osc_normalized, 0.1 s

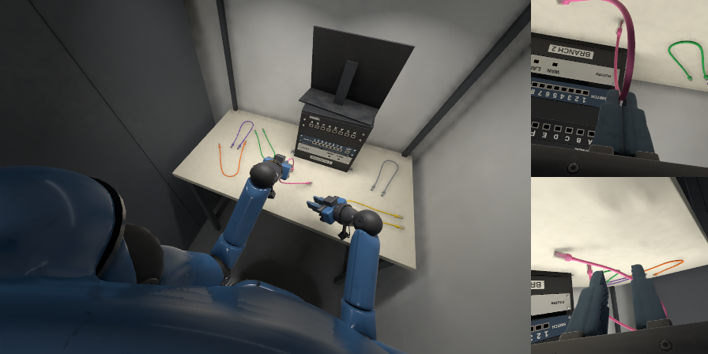R 491 -44 91, 45 65 -62, -82 57 1, 26. L 571 103 178, 78 -11 -61, 13 99 -1, 5. Base. Camera 100 23 742, 56 19 -81, 32 -95 0

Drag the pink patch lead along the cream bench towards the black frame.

[0.000, 0.000, 0.000, 0.000, 0.000, 0.000, 0.44, -0.042, 0.049, -0.104, 0.000, 0.000, 0.000, 1.00, 0.000, 0.000, 0.000]
